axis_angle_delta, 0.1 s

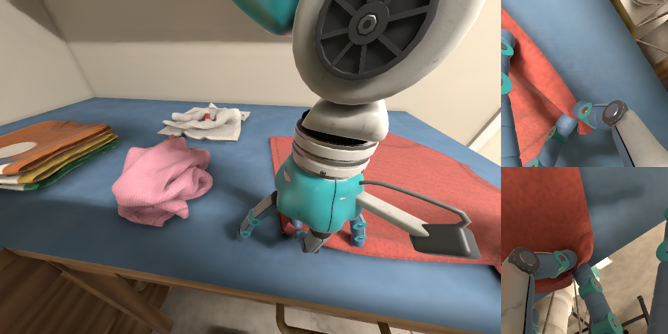R 240 -355 25, 0 0 -100, -99 -12 0, 0, tips 0 -18 122, 85 0 118, 0 -5 122, -75 0 122. L 291 -34 22, 0 0 -100, -99 -11 0, 0, tips 0 -4 119, 75 0 122, 0 -17 120, -76 0 122. Base. Head 9 37. Camera 163 13 231, 79 12 -61, 15 -99 0

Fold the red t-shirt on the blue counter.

right position: -0.3 -0.1 0.0; rotation: -0.09 0.69 -0.71 0.1; thumb: 0.0 2.4 -1.5; index: 0.0 0.0 0.0; middle: 0.0 -3.3 -3.4; ring: 0.0 0.0 0.0
left position: -0.4 0.1 0.1; rotation: 0.58 0.36 -0.73 0.2; thumb: 0.0 -1.8 -1.6; index: 0.0 0.0 0.0; middle: 0.0 2.9 -2.0; ring: 0.0 0.0 0.0
